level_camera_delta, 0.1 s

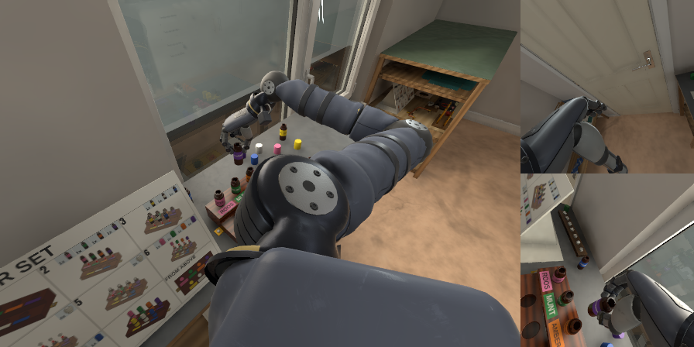R -69 446 534, 0 100 0, -100 0 8, 22, tips 15 28 124, 24 65 125, 6 65 125, -10 41 57, -21 41 52. L -452 149 -305, 0 100 0, 97 0 -22, 96, tips 15 12 123, 21 -106 124, 4 -106 125, -13 -107 122, -28 -104 102. Base. Head -77 46. Camera 624, 0 72 69, 100 0 0

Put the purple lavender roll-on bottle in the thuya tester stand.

R547502517499508499485t501519494i499492498m500492497r499500500l500500500 L500500500 B500500500 E500500
